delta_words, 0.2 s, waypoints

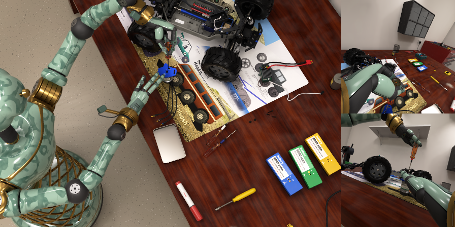R -127 1668 731, 2 68 73, 76 -49 44, 25, tips 46 87 63, 22 120 81, 4 128 86. L -31 1474 765, 14 55 -82, -95 -15 -26, 0, tips 13 -35 103, 14 -42 104, 6 -39 52. Camera 2443, -2 93 36, 100 2 0

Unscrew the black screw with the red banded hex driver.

R left 1 down 1 tipleft 1 close 1t500500500i500500499m498495505 L left 3 cw 15t504474485i504518490m500501501
